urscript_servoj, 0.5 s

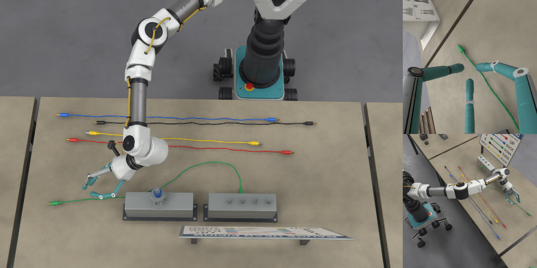R joints 113 43 -119 49 -121 74 88, 776 -642 74, 21 -74 -64, -18 62 -77, 25, tips 0 -19 199, 17 9 199, -17 9 199. Torso joints 221. Base. Camera 1345 -297 1703, -43 1 -90, -2 100 2
servoj([1.9680, 0.7564, -2.0774, 0.8578, -2.1087, 1.2882, 1.5285])
rq_move(218)
set_thumb([0.000, -0.019, 0.199])
set_index([0.017, 0.009, 0.199])
set_middle([-0.017, 0.009, 0.199])
set_torso([0.221])
set_base([0.000, 0.000, 0.0000])

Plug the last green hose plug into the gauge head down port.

servoj([1.9281, 0.7414, -2.0715, 0.8082, -2.1110, 1.2570, 1.5339])
set_middle([-0.017, 0.010, 0.200])
set_base([0.000, 0.000, 0.0003])
